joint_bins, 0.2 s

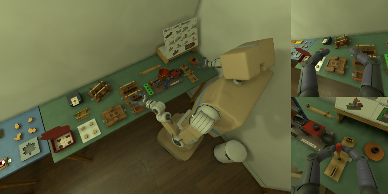R joints -28 15 30 118 -46 -31 121, 343 -391 167, 76 11 -64, 14 -99 0, 8, tips 0 -14 145, 0 10 146. L joints -2 10 5 132 -4 -63 86, 481 339 364, 92 10 -37, -1 -96 -28, 51, tips 0 34 145, 0 -33 146. Torso joints 745. Base. Camera 101 634 1303, 29 -34 -89, -74 -67 1

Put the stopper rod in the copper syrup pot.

138 123 118 142 128 108 136 0 128 128 128 128 128 128 128 128 128 128 128 128 128 103 128 128 128 128 128 128 128 128 128 128
